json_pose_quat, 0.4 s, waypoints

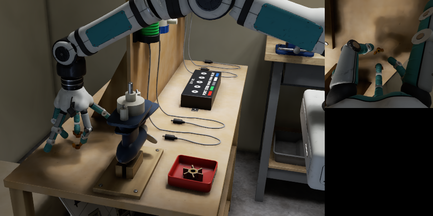R 764 -49 44, 0 0 -100, 86 -51 0, 50, tips 0 -33 147, 113 -37 129, 19 27 146, -20 27 146, -113 -37 129. Base. Camera 278 882 606, 22 -88 -42, -97 -25 2
{"arm": {"position": [0.764, -0.049, 0.044], "rotation": [0.000, -0.870, -0.493, 0.000], "gripper": 0.050, "thumb": [0.000, -0.033, 0.147], "index": [0.113, -0.037, 0.129], "middle": [0.019, 0.027, 0.146], "ring": [-0.020, 0.027, 0.146], "little": [-0.113, -0.037, 0.129]}, "base": [0.000, 0.000, 0.000]}

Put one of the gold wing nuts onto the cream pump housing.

{"arm": {"position": [0.763, -0.049, 0.037], "rotation": [0.000, -0.872, -0.489, 0.000], "gripper": 0.047, "thumb": [0.000, -0.030, 0.147], "index": [0.114, -0.037, 0.128], "middle": [0.017, 0.024, 0.146], "ring": [-0.018, 0.025, 0.146]}}
